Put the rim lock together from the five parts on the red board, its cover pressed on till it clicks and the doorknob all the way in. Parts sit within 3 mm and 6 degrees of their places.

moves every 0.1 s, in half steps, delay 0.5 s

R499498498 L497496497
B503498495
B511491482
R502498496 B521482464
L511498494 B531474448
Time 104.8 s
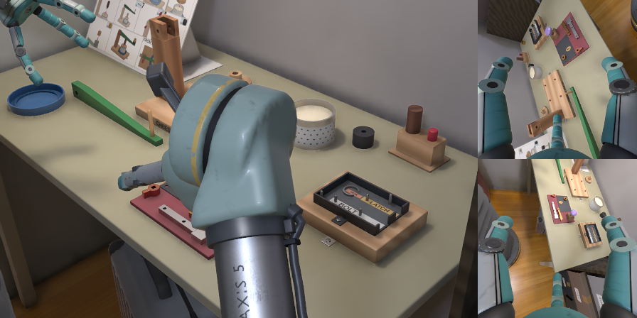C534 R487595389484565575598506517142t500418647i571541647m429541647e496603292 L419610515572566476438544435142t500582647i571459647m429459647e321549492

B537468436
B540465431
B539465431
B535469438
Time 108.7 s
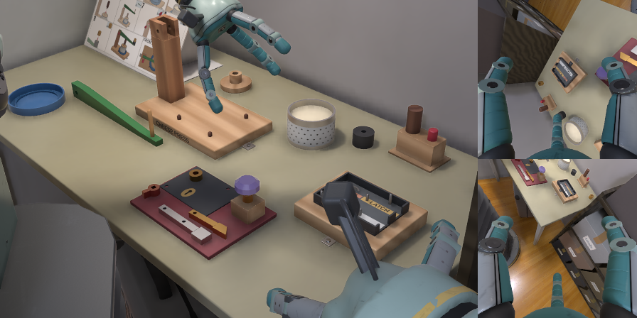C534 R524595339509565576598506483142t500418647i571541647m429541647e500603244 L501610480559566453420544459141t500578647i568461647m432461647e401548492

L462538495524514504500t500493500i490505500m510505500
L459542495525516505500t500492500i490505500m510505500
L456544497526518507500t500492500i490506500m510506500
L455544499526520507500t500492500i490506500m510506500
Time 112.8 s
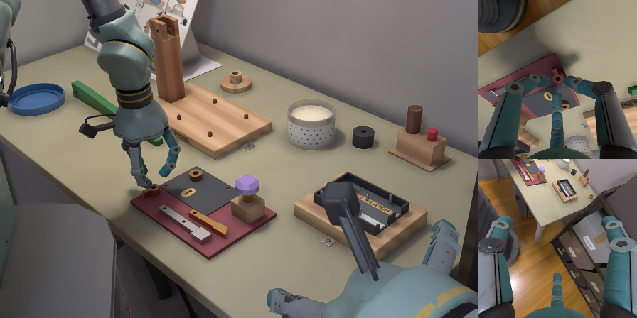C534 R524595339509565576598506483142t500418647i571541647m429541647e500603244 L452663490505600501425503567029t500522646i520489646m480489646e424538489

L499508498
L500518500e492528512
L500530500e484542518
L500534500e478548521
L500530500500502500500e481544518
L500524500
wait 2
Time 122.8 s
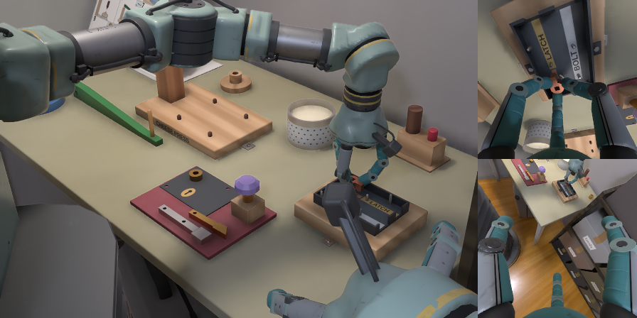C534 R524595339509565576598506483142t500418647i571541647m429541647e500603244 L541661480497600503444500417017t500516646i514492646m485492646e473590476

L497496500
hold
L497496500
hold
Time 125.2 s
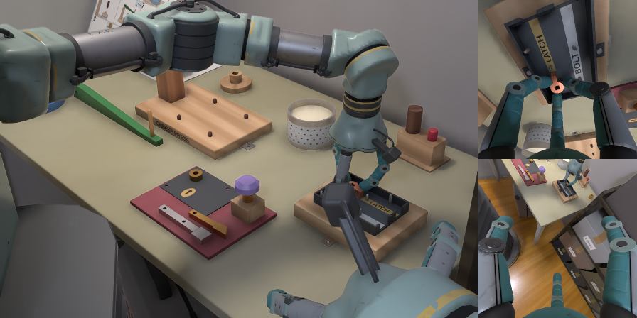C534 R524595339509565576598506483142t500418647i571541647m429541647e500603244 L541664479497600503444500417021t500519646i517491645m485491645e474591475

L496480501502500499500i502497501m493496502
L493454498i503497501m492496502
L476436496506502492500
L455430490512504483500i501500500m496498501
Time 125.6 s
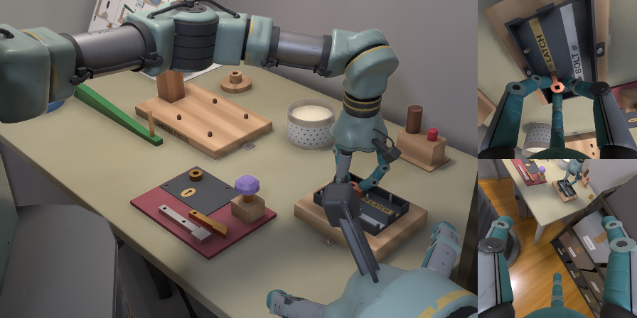C534 R524595339509565576598506483142t500418647i571541647m429541647e500603244 L541663480497600503444500417021t500519646i517491645m485491645e474591475

L433434488516506476500t500501500i500501500m502501500
L415446482523508468500i500501500
L402460480526508463500
L393472477529508457500t500501500
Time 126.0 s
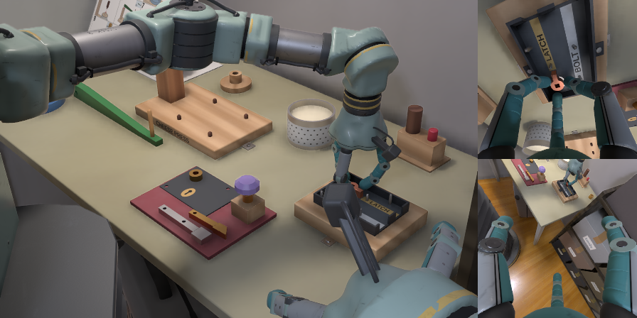C534 R524595339509565576598506483142t500418647i571541647m429541647e500603244 L541661480497600503444501417029t500521646i518488646m479488647e472588477

L376480473533510455500
L359484469532512458500
L347488466523514471500
L341492466508514488500
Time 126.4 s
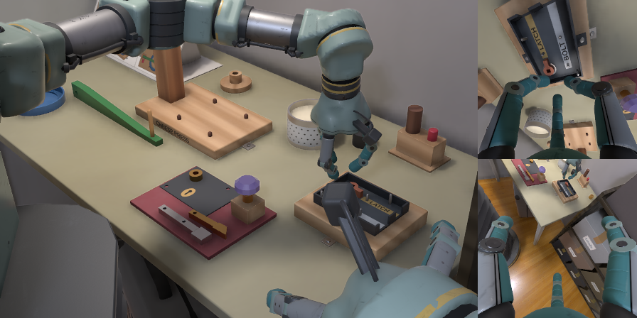C534 R524595339509565576598506483142t500418647i571541647m429541647e500603244 L532651479509599513442516420029t500521646i519489646m479488647e455584488

L344498469490514513500
L346508472475514536500
L352520475463512552500
L356536477455512561500
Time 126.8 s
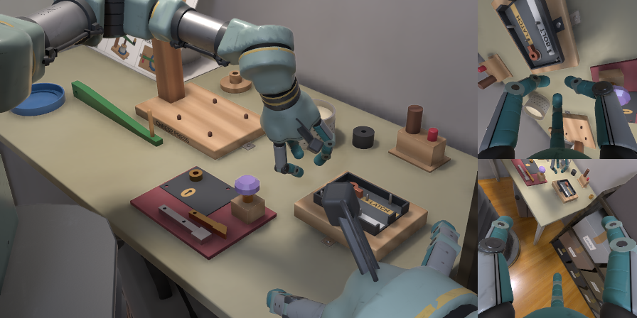C534 R524595339509565576598506483142t500418647i571541647m429541647e500603244 L515649476532591528445542428029t500522646i519489647m480489647e433583495

L378554479458510556500
L405566483465508545500
L439566489476506530500
L465558493
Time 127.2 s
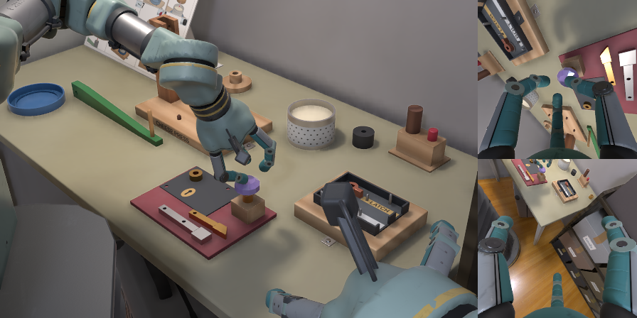C534 R524595339509565576598506483142t500418647i571541647m429541647e500603244 L492649471529593523438536431029t500522646i519489647m480489647e416579497

L485538497
L493520498
L496508498498500501500
hold
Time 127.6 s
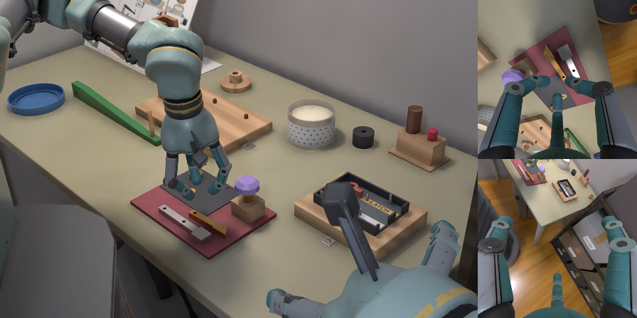C534 R524595339509565576598506483142t500418647i571541647m429541647e500603244 L473657468502600502429503430029t500522646i519489647m480489647e411578497

L499498498
hold
hold
hold
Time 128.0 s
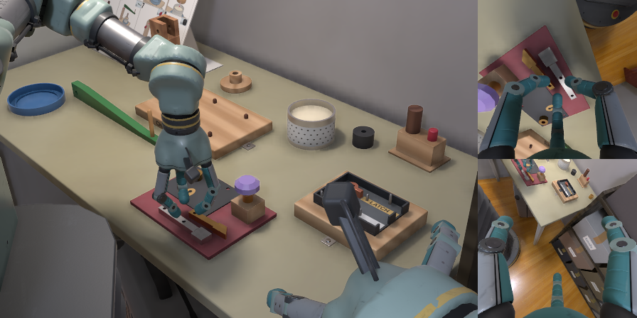C534 R524595339509565576598506483142t500418647i571541647m429541647e500603244 L470664467497600497428496431029t500522646i519489647m480489647e412579497

hold
hold
hold
hold
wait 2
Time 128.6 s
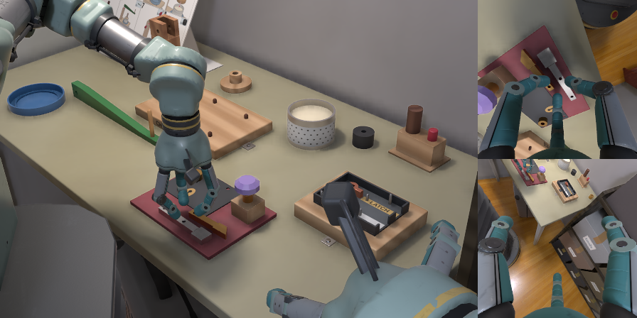C534 R524595339509565576598506483142t500418647i571541647m429541647e500603244 L470664467497600497428495431029t500522646i519489647m480489647e412579497

L499506496
L499518496
L498528494
L496532495
L497528497
L497522497
hold
L499506498
hold
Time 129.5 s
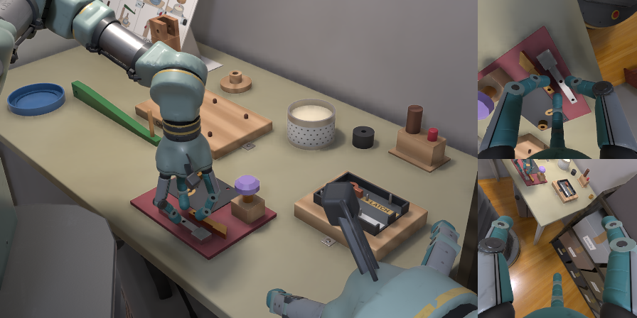C534 R524595339509565576598506483142t500418647i571541647m429541647e500603244 L470668467497600497428495431029t500522646i519489647m480489647e414581497

hold
Li501499500
hold
Lt500491500i497501500m499499500
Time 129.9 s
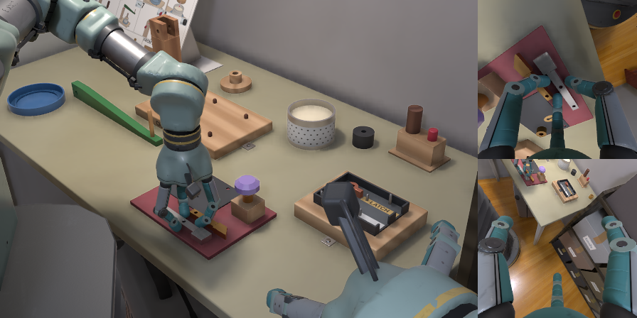C534 R524595339509565576598506483142t500418647i571541647m429541647e500603244 L470671466497600497428495431029t500522646i519489646m480489647e415581497

Lt500484499m504502500
Lt500484498m507503499
Lt500483497i498502500m510504499
Lt500481495i497505500m512507498
Lt500479492i496508498m512509496
Lt500473485i494512496m512513494
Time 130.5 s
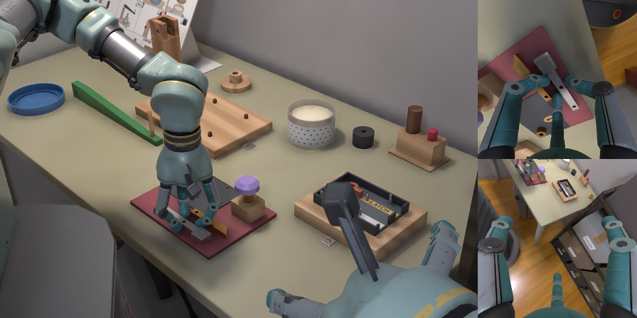C534 R524595339509565576598506483142t500418647i571541647m429541647e500603244 L470671467497600497428496431026t500518647i519489647m480489647e415582497

Lt500472480i493516494m511517492
Lt500473479i492520492m507520492
hold
hold
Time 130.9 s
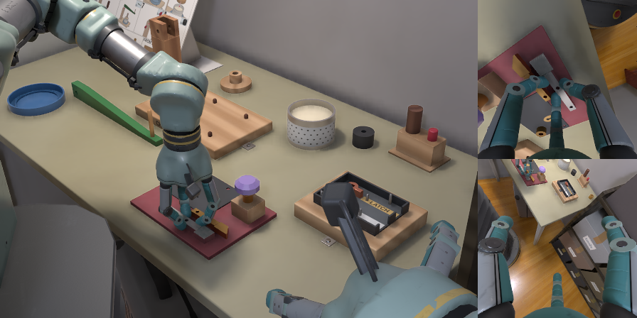C534 R524595339509565576598506483142t500418647i571541647m429541647e500603244 L470670466497600497428496431021t500510649i518486648m483486649e415581497

hold
hold
L499478498
L504454499
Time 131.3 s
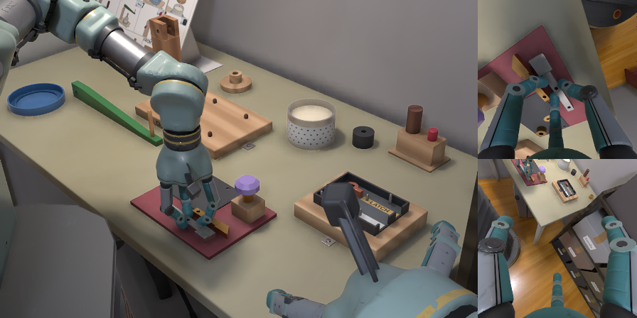C534 R524595339509565576598506483142t500418647i571541647m429541647e500603244 L470670467497600497428496431020t500509647i518486648m484485648e415581497

L522424498
L541402497
L577398493
L609408490
L634430490e622512490
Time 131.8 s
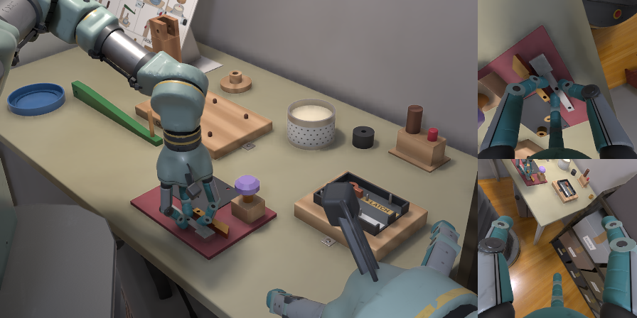C534 R524595339509565576598506483142t500418647i571541647m429541647e500603244 L470670467497600497428496431020t500509647i518486648m483485648e414581497

L649450488e642510480
L657468489500502500500e650508471
L662480488e654512460
L662488488
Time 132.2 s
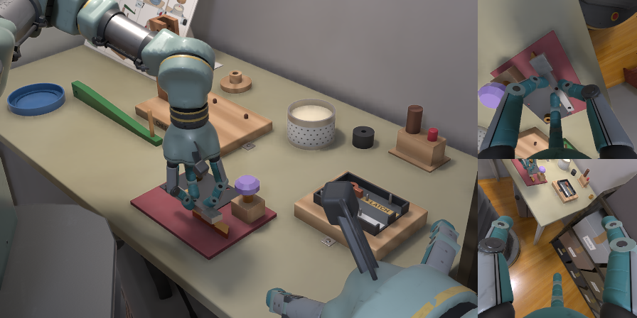C534 R524595339509565576598506483142t500418647i571541647m429541647e500603244 L477657467497600497428496431020t500509647i518486648m483485648e419580497

L662496488
L660504486
L656512487
L642524489
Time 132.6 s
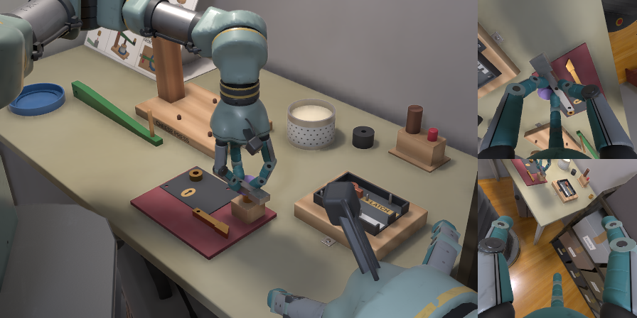C534 R524595339509565576598506483142t500418647i571541647m429541647e500603244 L499650465496600496428495431020t500509647i518486648m483485648e440582494

L620534491
L583540493
L546540496
L519530497
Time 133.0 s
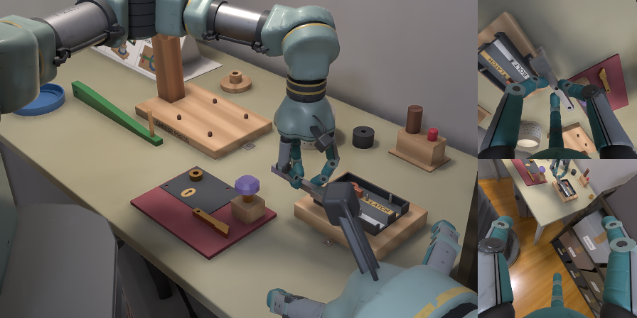C534 R524595339509565576598506483142t500418647i571541647m429541647e500603244 L524650464496600496427495431020t500509647i518486648m483485648e461584485

hold
hold
hold
hold
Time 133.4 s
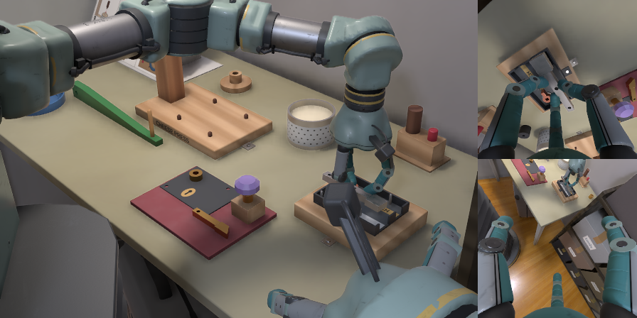C534 R524595339509565576598506483142t500418647i571541647m429541647e500603244 L542655463496600496427495431020t500509647i518486648m483485648e475587475

hold
hold
hold
hold
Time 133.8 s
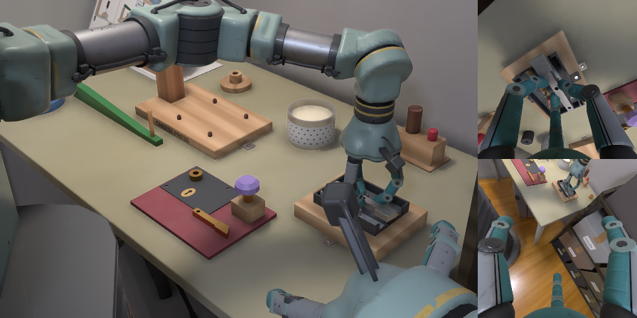C534 R524595339509565576598506483142t500418647i571541647m429541647e500603244 L543659463497600497427495431020t500509647i518486648m483485648e476588474

L494496499502500496500
L490500498508498491500
L487502497510496487500
L489504496508496488500
L493506498
L496508498
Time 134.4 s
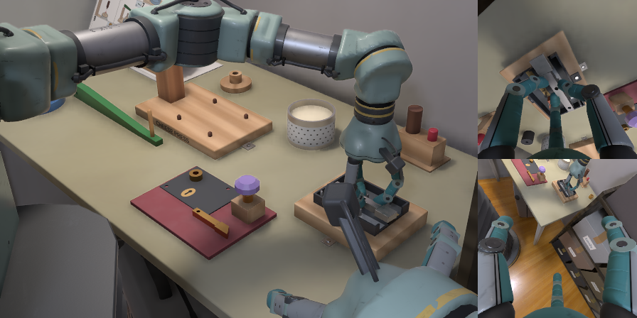C534 R524595339509565576598506483142t500418647i571541647m429541647e500603244 L544659463497600497427496431020t500509647i518486648m483485648e476588474

L499510498
L499510498
L499508498
L499508498
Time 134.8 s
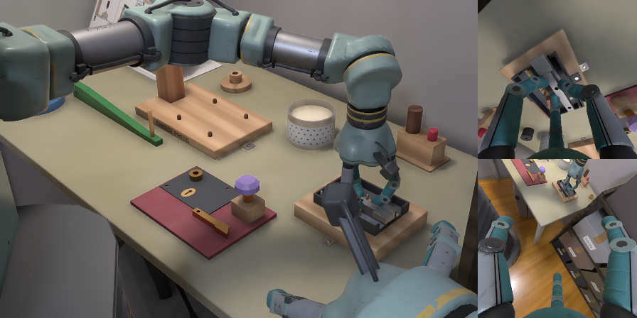C534 R524595339509565576598506483142t500418647i571541647m429541647e500603244 L542660463503600501428503430020t500509647i518486648m483485648e472589477

L499508498
L499510498
L497508500
hold
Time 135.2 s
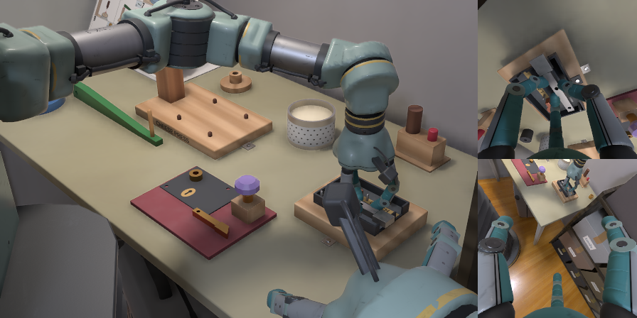C534 R524595339509565576598506483142t500418647i571541647m429541647e500603244 L543662463503600501429503430020t500509647i518486648m483485648e472590477

Lt500492497i498508498m500509498
Lt500489495i497512497m500513496
L497496500t500486492i495516495m501518494
Lt500482489i494519493m503520493
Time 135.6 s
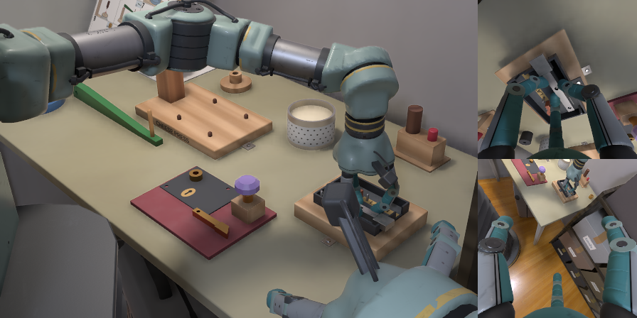C534 R524595339509565576598506483142t500418647i571541647m429541647e500603244 L543664463503600501429503430020t500509646i518486648m483485648e472591476

Lt500479487i493522491m505521492
Lt500475484i491523490m507522491
hold
hold
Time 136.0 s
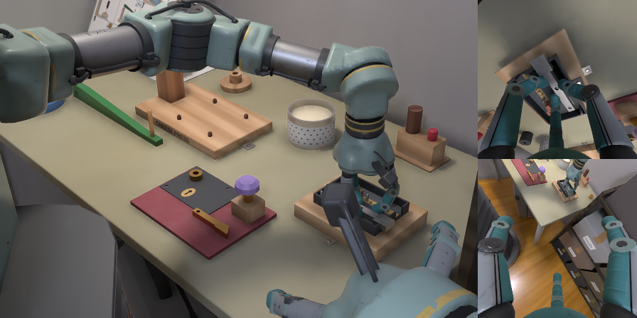C534 R524595339509565576598506483142t500418647i571541647m429541647e500603244 L543663463503600501429503430021t500509647i518486648m482486647e473591476

L495498497t500506500i507496500m492495500
Lt500509500i511494500m489494500
Lt500512499i511494499m490494498
Lt500514501i511495499m488494499
